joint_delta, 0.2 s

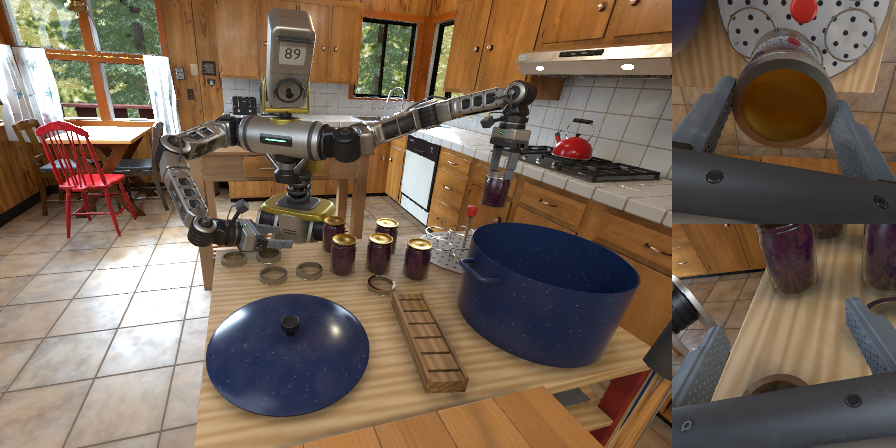R joints 87 -1 -123 61 6 74 -117, 340 140 72, -73 64 -26, 66 75 0, 88. L joints 62 133 -58 72 -71 103 -120, 49 685 263, 8 0 -100, -92 -38 -7, 70. Torso joints 397. Base. Camera 1068 542 482, -87 -29 -41, -34 94 5

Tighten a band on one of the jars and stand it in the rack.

R500500500500500501500500 L528493398499470444541488 B500500500
